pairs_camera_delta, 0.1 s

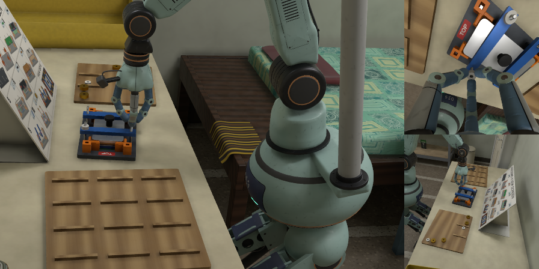R -171 -40 1631, -11 87 48, -12 -49 86, 14, tips 0 -15 146, 13 7 146, -13 8 146. Base. Camera 837, 11 -88 -47

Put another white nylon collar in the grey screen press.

position x=+0 y=+4 z=+3 grip=-14 thumb thumb_x=+0 thumb_y=+2 thumb_z=-1 index index_x=-3 index_y=-1 index_z=-1 middle middle_x=+3 middle_y=-2 middle_z=-1
